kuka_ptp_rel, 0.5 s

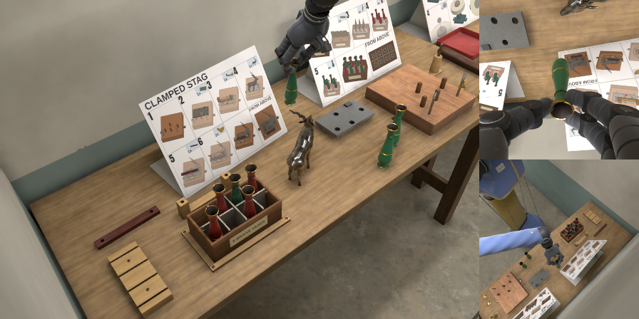R joints 103 52 -118 110 -67 -22 82, 799 -391 1087, 36 -16 -92, 44 90 2, 13, tips 0 -19 176, 15 18 178, -15 16 178. Torso joints 890. Base. Camera 280 539 1748, 45 -56 -70, -81 -58 -5

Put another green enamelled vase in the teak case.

PTP_REL {A1 1.46, A2 -13.01, A3 3.51, A4 -0.26, A5 -8.36, A6 5.86, A7 20.00}
GRIP(0.0)
SET_base({forward 0.0, left -0.1, turn_left -0.06})
